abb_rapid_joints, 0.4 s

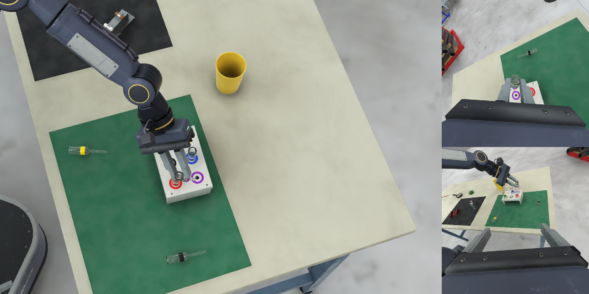R joints -8 -4 -2 127 47 35 100, 394 -79 290, 43 70 -56, 77 -61 -18, 110. L joints 29 40 26 82 -4 31 85, 647 250 156, 53 -41 -74, -85 -30 -44, 19. Torso joints 521. Camera 806 -263 1597, -6 38 -92, 94 33 8
T_ROB_R: MoveAbsJ [-7.7,-4.4,-1.8,127.2,47.2,34.8,100.2], vmax, fine, tool0;
T_ROB_R: g_MoveTo 110.0;
T_ROB_L: MoveAbsJ [29.1,39.9,26.0,81.5,-4.5,31.1,85.3], vmax, fine, tool0;
T_ROB_L: g_MoveTo 19.1;
Set_torso [520.6];

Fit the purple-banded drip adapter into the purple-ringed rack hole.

T_ROB_R: MoveAbsJ [-7.7,-4.4,-1.8,127.2,47.1,34.8,100.3], vmax, fine, tool0;
T_ROB_L: MoveAbsJ [32.6,46.5,26.4,64.3,7.2,50.0,96.6], vmax, fine, tool0;
T_ROB_L: g_MoveTo 15.3;
